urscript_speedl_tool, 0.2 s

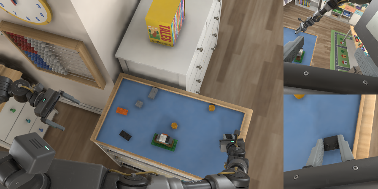R 208 1583 458, -1 74 67, 100 0 1, 31. L -446 1088 429, 87 28 -41, -40 -11 -91, 110. Camera 1615, -13 90 41, 99 15 0

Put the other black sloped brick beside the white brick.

speedl(in_tool([0.019, -0.001, -0.021, 0.00, 0.00, 0.00]), a=5) # right
rq_move(255) # right
speedl(in_tool([0.000, 0.000, 0.000, 0.00, 0.00, 0.00]), a=5) # left
rq_move(0) # left
